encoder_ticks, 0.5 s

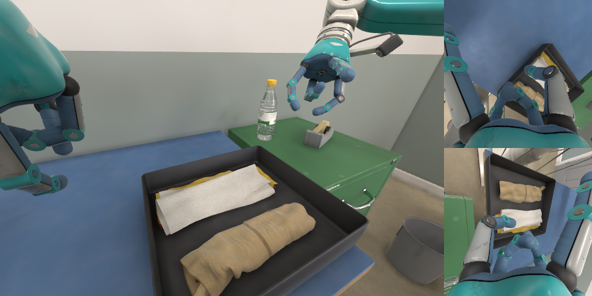R joints 33 78 -27 104 120 -93 -20, 354 -339 200, -27 55 -79, 65 71 27, 23, tips 0 -13 119, 98 0 106, 0 23 123, 17 0 79. L joints 104 32 -89 121 81 -77 -70, 356 32 196, 30 1 -95, 95 -3 30, 31, tips 0 23 123, 98 0 106, 0 -21 123, 17 0 79. Torso joints 466. Base. Head -29 28. Camera 156 -43 287, 77 -42 -48, -48 -88 0
2426,2930,1742,3236,3417,994,1817,23,0,-13,119,98,0,106,0,23,123,17,0,79,3232,2410,1039,3422,2971,1169,1254,31,0,23,123,98,0,106,0,-21,123,17,0,79,466,0,0,2048,1723,2372

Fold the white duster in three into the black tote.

2387,3011,1800,3261,3424,1014,1784,24,0,-13,119,97,0,106,0,23,123,17,0,79,3243,2500,1057,3488,3002,1160,1227,30,0,23,123,98,0,107,0,-21,123,17,0,79,466,0,0,2048,1724,2370
